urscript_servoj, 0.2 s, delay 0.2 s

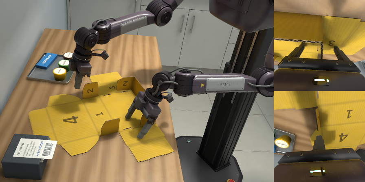R joints 44 1 -6 44 -11 -77 24, 687 -195 74, 17 -2 -99, 15 99 0, 0. L joints 20 13 -38 79 -20 -62 50, 568 61 18, 44 -7 -90, 15 99 0, 104. Torso joints 870. Base. Camera 1077 735 784, -48 -65 -58, -84 54 10
servoj([0.7686, 0.0088, -0.1059, 0.7592, -0.1935, -1.3526, 0.4193]) # right
rq_move(255) # right
servoj([0.3491, 0.2269, -0.6598, 1.3756, -0.3540, -1.0835, 0.8759]) # left
rq_move(13) # left
set_torso([0.870])
set_base([0.000, 0.000, 0.0000])

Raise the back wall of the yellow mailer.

servoj([0.7689, 0.0092, -0.1095, 0.7522, -0.1902, -1.3406, 0.4188]) # right
servoj([0.3431, 0.2413, -0.6985, 1.3543, -0.3177, -1.0456, 0.8763]) # left
set_torso([0.869])
set_base([0.000, 0.000, -0.0002])
